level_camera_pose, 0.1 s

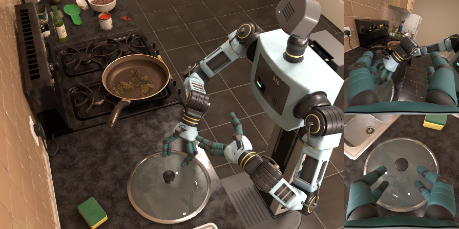R 6 1067 746, -34 77 -55, -85 0 53, 60, tips 19 -38 131, 19 38 131, -19 38 131, -19 -38 131. L 136 876 714, -52 13 84, 82 -21 54, 112, tips 19 66 131, 19 -66 131, -19 -66 131, -19 66 131. Camera 1184, -1 75 67, 100 1 0
R502767436466577445415500553060t500500500i500500500m500500500r500500500 L534719428448513584582479554112t500500500i500500500m500500500r500500500

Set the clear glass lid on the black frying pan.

R500768435467578447415500553054t500505500i500495500m500495500r500505500
